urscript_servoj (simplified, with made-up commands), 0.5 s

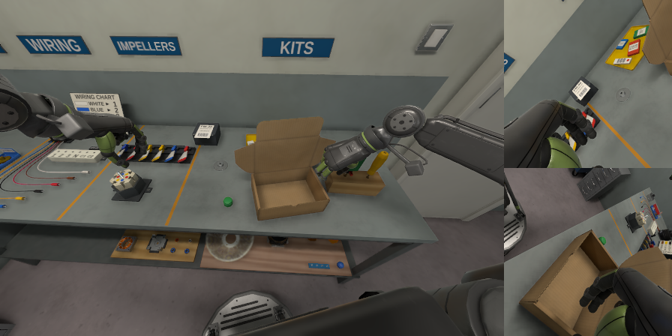R joints 91 85 -87 114 109 -67 -68, 399 -340 168, 28 -17 -95, 6 99 -16, 35, tips 15 21 124, 24 71 125, 7 71 125, -9 41 66, -22 39 59. L joints 88 60 -61 118 80 -81 25, 464 208 290, 8 5 -100, -86 50 -5, 34, tips 15 -22 124, 24 -71 125, 6 -71 125, -10 -41 66, -21 -39 60. Torso joints 398. Base. Head -12 46. Camera 100 -17 568, 68 -14 -72, -21 -98 0
right: servoj([1.5807, 1.4861, -1.5187, 1.9876, 1.9060, -1.1639, -1.1844])
right: rq_move(163)
right: set_thumb([0.015, 0.021, 0.124])
right: set_index([0.024, 0.071, 0.125])
right: set_middle([0.007, 0.071, 0.125])
right: set_ring([-0.009, 0.041, 0.066])
right: set_little([-0.022, 0.039, 0.059])
left: servoj([1.5279, 1.0456, -1.0675, 2.0530, 1.3917, -1.4066, 0.4385])
left: rq_move(165)
left: set_thumb([0.015, -0.022, 0.124])
left: set_index([0.024, -0.071, 0.125])
left: set_middle([0.006, -0.071, 0.125])
left: set_ring([-0.010, -0.041, 0.066])
left: set_little([-0.021, -0.039, 0.060])
set_torso([0.398])
set_base([0.000, 0.000, 0.0000])
set_head([-0.2081, 0.8031])

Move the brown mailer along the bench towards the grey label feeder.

right: servoj([1.5380, 1.4506, -1.5404, 1.9398, 1.8893, -1.1128, -1.2182])
right: rq_move(190)
right: set_thumb([0.015, 0.030, 0.122])
right: set_index([0.024, 0.065, 0.124])
right: set_middle([0.006, 0.066, 0.123])
right: set_ring([-0.010, 0.041, 0.065])
right: set_little([-0.021, 0.039, 0.058])
left: servoj([1.4203, 0.8339, -1.1453, 2.0775, 1.2844, -1.2655, 0.2864])
left: rq_move(191)
left: set_thumb([0.015, -0.031, 0.123])
left: set_index([0.023, -0.065, 0.125])
left: set_middle([0.006, -0.066, 0.124])
left: set_ring([-0.010, -0.041, 0.064])
left: set_little([-0.021, -0.039, 0.058])
